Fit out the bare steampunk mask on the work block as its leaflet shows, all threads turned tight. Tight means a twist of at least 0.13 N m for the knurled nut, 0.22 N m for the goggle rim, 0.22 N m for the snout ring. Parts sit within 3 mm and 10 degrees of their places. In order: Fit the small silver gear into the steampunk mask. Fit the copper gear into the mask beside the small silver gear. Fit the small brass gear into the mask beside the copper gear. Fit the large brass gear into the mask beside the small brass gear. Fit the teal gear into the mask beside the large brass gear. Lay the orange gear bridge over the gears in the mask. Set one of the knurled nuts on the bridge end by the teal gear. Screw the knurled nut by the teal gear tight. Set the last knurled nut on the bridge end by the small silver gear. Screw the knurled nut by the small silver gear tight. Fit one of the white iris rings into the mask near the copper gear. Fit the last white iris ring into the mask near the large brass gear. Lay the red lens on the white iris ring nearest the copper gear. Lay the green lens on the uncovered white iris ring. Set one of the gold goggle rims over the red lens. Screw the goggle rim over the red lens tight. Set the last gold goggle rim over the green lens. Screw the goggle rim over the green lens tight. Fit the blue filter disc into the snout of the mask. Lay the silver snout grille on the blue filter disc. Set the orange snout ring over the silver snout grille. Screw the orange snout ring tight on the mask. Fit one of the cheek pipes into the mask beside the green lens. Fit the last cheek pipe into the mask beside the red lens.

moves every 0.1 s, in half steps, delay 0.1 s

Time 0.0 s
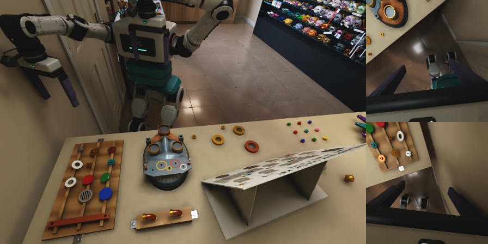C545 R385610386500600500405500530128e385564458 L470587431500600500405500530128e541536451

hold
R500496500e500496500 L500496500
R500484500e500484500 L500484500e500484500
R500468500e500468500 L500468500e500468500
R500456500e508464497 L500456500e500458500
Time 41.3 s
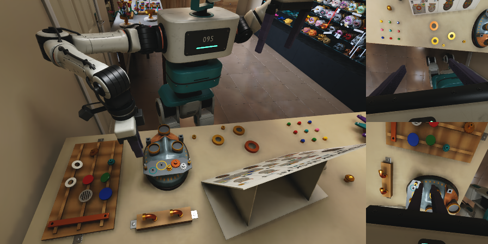C545 R464621337512599502479501598023e401559391 L586560409500600500407500462128e628509469

R402532531503502488500
R404536531503502488500
R406538531503502486500
R404538531503500486500
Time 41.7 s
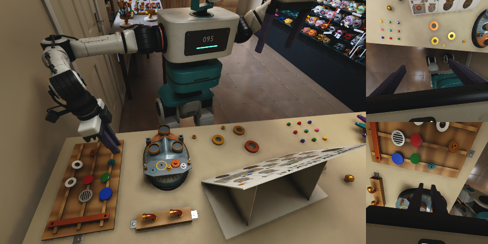C545 R442628344523597503480502598023e391570410 L586560409500600500407500462128e628509469

R404538531503500488500e486536562
R408536528503502490500e491530553
R416536526503502492500e495524539
R432534520502500496500
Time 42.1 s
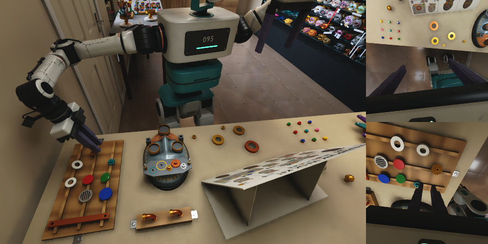C545 R422636351534594505482502598023e389577423 L586560409500600500407500462128e628509469

R457528512
R478520506
R492508501
R498502500
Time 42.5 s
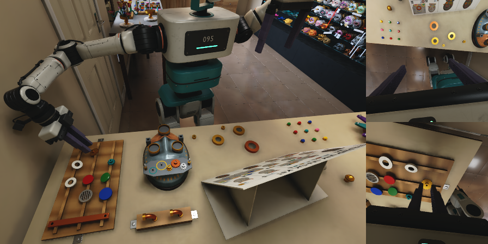C545 R413642353535594505481502598023e388578425 L586560409500600500407500462128e628509469

hold
hold
R506510499
R512520499
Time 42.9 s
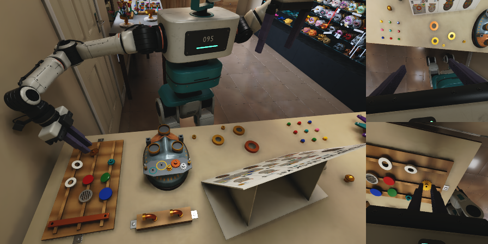C545 R414643353534594505481502598023e388578425 L586560409500600500407500462128e628509469

R514522501
R510520501
R504512500
hold
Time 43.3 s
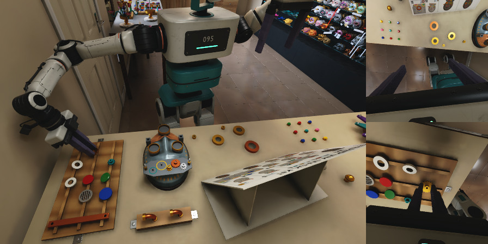C545 R416647353534594505481501598023e388578424 L586560409500600500407500462128e628509469

hold
R500500500500500500486
hold
hold
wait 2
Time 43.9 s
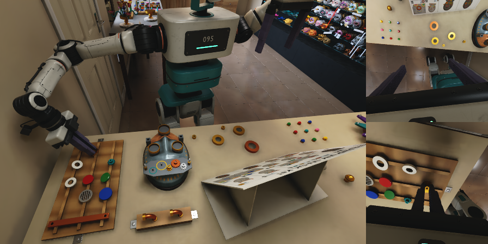C545 R416647353534594505481501598012e388578424 L586560409500600500407500462128e628509469

R500500500500500500495
R500500500500500500504
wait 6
R500480500
R504460500
R522450494500500502500
R543448486500500504500
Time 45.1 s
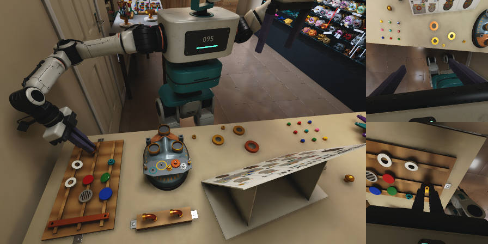C545 R418639353534594505481502598012e388577424 L586560409500600500407500462128e628509469

R566452478499500508500e505490465
R584458474499502510500
R590460472499502512500
R592462472497502514500
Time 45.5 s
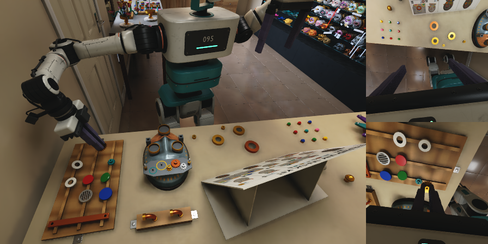C545 R435630347526597504482501598012e390572414 L586560409500600500407500462128e628509469

R592462472497502514500
R590462472497500514500
R590464470497500514500
R592468470497502514500
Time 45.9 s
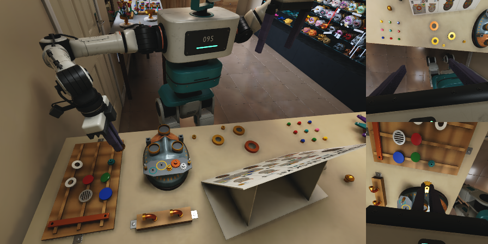C545 R455621341513599502483501598012e397562396 L586560409500600500407500462128e628509469

R594476469499502512500e565444418
R596486469499502512500
R594494469497502512500
R590504474497500510500
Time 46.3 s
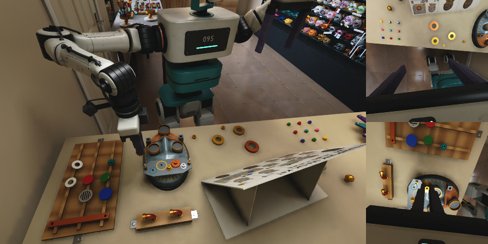C545 R476618334502600501484499599012e414551378 L586560409500600500407500462128e628509469

R568518480
R545532486498500500500
R519538492
R504536498
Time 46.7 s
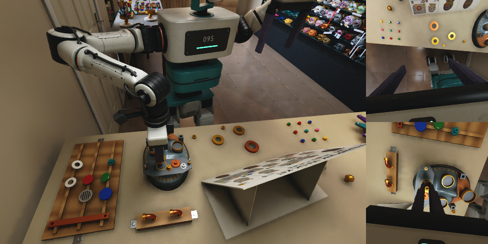C545 R487624331500600500484500599012e424550371 L586560409500600500407500462128e628509469

R500522500
hold
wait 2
R500502500
R502504500
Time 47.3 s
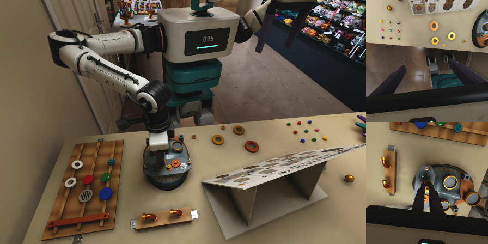C545 R487627331500600500484500599012e424551371 L586560409500600500407500462128e628509469

R502508500
R500510500
R498510500
R500510500
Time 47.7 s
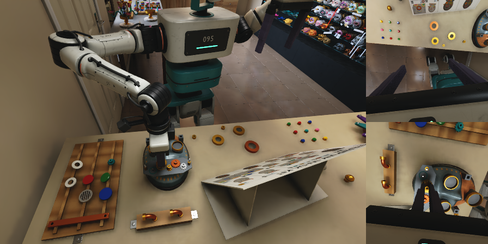C545 R487629331500600500484500599012e424552371 L586560409500600500407500462128e628509469

R500510500e506496497
R500510500
hold
hold
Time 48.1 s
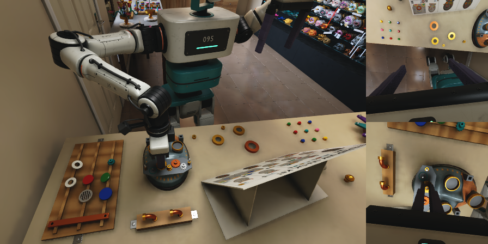C545 R487631331500600500484500599012e424552370 L586560409500600500407500462128e628509469

hold
R500500500500500500510
R500500500500500500507
hold
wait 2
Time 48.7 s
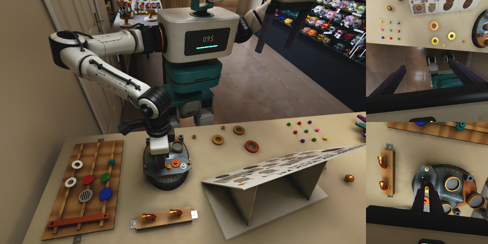C545 R487631331500600500484500599021e424552370 L586560409500600500407500462128e628509469

hold
R500490500
R500472500
R496458500
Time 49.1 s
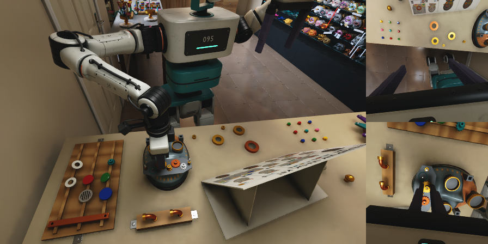C545 R487629331500600500484500599019e424551371 L586560409500600500407500462128e628509469

R488454503
R467462507500502500504
R437476514
R415492520502504500500
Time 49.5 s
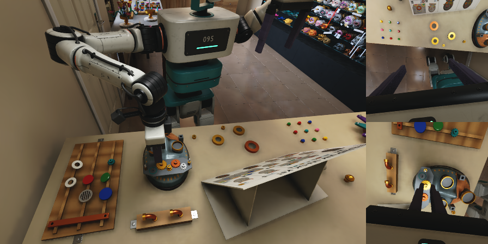C545 R482620332501600499485501599020e417550376 L586560409500600500407500462128e628509469

R405506521502506502500
R404522523500508502500
R408536522500508502500
R411548520500506500500
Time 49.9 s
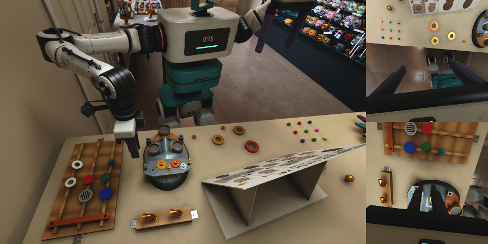C545 R461623337500600500490500599023e403558388 L586560409500600500407500462128e628509469

R417556518502506500500
R423556517502506502500
R433552516500504502500
R449544513
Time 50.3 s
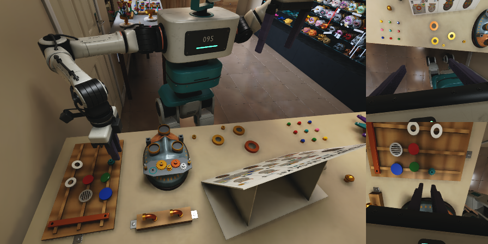C545 R443635341500600501494499600023e395565400 L586560409500600500407500462128e628509469

R465530507500502500500
R482516504
R494508503
R500502500
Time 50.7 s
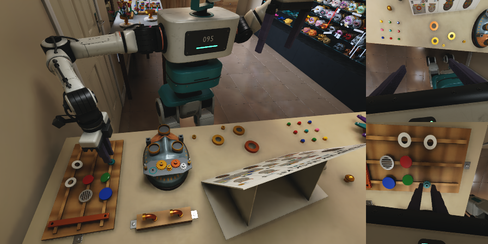C545 R437641342501600500495500600023e394567404 L586560409500600500407500462128e628509469

hold
hold
hold
R502512500
R502522500
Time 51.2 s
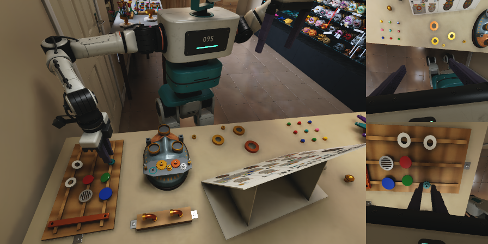C545 R437641342501600500495500600023e394567403 L586560409500600500407500462128e628509469

R502526498
R500522498
R500512500
hold
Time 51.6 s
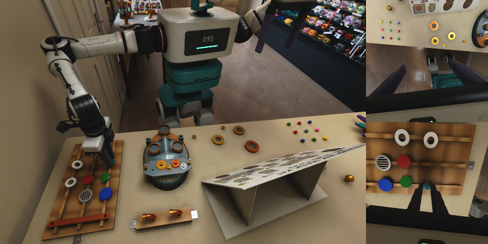C545 R437646342500600501495499600023e394567402 L586560409500600500407500462128e628509469

hold
R500500500500502500486
hold
hold
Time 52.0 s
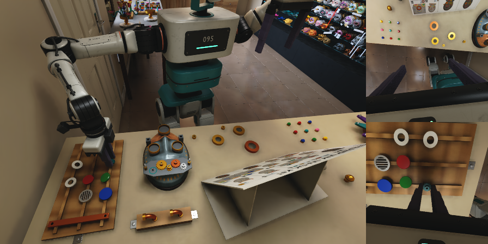C545 R437646342501600500496500600023e394567402 L586560409500600500407500462128e628509469

hold
hold
R500500500500500500495
hold
hold
R500500500500500500504
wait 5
R500482500
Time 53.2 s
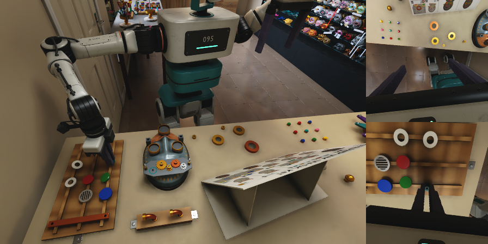C545 R437646342501600500496500600012e394567402 L586560409500600500407500462128e628509469

R504462498
R521446492500498500500
R541436486500496500500
R556434479500494502500
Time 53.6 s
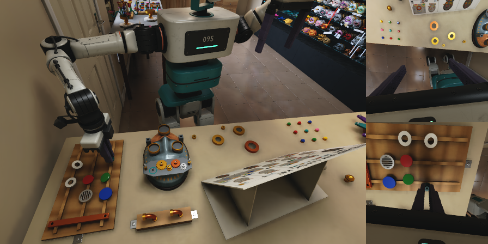C545 R440637341501600500495500600012e395565400 L586560409500600500407500462128e628509469

R568438474500494502500e535460445
R576442471500494500500e543450442
R578446471500492498500e547458443
R576456471500492498500e549466447
